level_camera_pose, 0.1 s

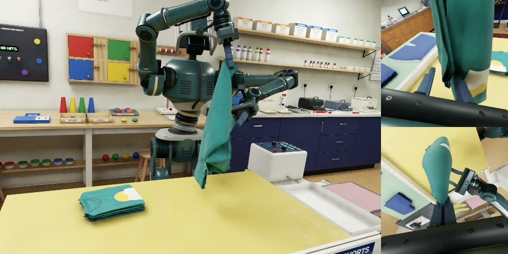R 142 0 1002, 30 95 0, 2 -1 100, 3. L 183 219 1012, -45 43 -78, -68 39 61, 39. Base. Camera 1368, 2 23 97, 100 -8 0
R536500500530595500502499600003 L546555503455543422432539561039 B500500500

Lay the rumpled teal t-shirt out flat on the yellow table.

R536500500530595500502499600000 L546555503455543422432539561002
